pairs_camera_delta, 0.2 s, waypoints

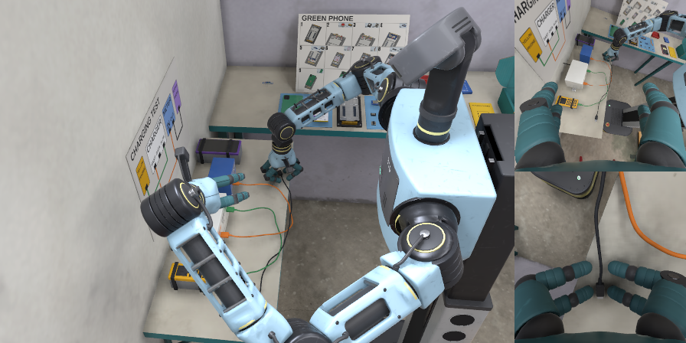R 82 25 1530, 5 72 69, -96 23 -17, 17, tips 19 -17 109, 19 16 109, -19 17 109, -19 -17 109. L -93 43 900, 15 -5 99, 96 -22 -16, 112, tips 19 66 131, 19 -66 131, -19 -66 131, -19 66 131. Base. Camera 1077, -5 -72 -69

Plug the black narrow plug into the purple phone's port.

R: position x=+0 y=-1 z=+0 rotation rx=+0.0 ry=+0.0 rz=+0.0 grip=-14 thumb thumb_x=+0 thumb_y=+8 thumb_z=+0 index index_x=+0 index_y=-8 index_z=+0 middle middle_x=+0 middle_y=-8 middle_z=+0 ring ring_x=+0 ring_y=+8 ring_z=+0 | L: ring ring_x=+0 ring_y=+0 ring_z=+0 | base forward=+0 left=+0 turn_left=+0.0
